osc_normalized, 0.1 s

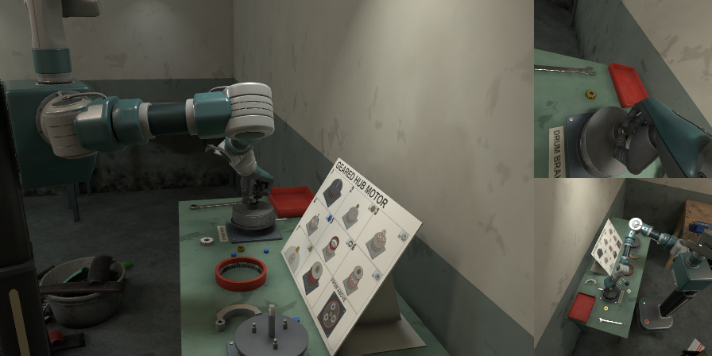R 542 -13 90, 0 -1 -100, 89 45 -1, 4, tips 19 33 106, 18 61 107, 7 44 63, -10 42 57, -22 42 51. Base. Camera -41 -1104 585, 47 82 -32, 87 -50 1

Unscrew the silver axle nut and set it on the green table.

[0.003, 0.007, -0.001, -0.001, 0.009, 0.163, 1.00, 0.000, 0.000, 0.000, 0.000, 0.000, 0.000, 0.000, 0.000, 0.000, 0.002, 0.011, -0.005, 0.000, 0.000, 0.000, 0.000, 0.000, 0.000]
